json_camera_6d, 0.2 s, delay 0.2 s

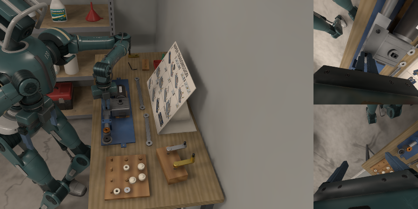R -384 97 899, -5 76 64, 36 -59 72, 110. L -243 9 1282, -4 76 65, 94 -20 29, 9. Base. Camera 928, 4 -76 -65
{"right": {"position": [-0.384, 0.097, 0.899], "rotation": [-0.931, -0.268, 0.249, 0.363, -0.588, 0.723], "gripper": 0.110}, "left": {"position": [-0.243, 0.009, 1.282], "rotation": [-0.349, -0.618, 0.704, 0.936, -0.196, 0.292], "gripper": 0.009}, "base": [0.000, 0.000, 0.000]}

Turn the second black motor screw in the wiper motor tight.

{"right": {"position": [-0.384, 0.097, 0.899], "rotation": [-0.931, -0.268, 0.249, 0.363, -0.588, 0.723], "gripper": 0.110}, "left": {"position": [-0.242, 0.009, 1.282], "rotation": [0.537, -0.529, 0.657, 0.842, 0.376, -0.386], "gripper": 0.000}, "base": [0.000, 0.000, 0.000]}
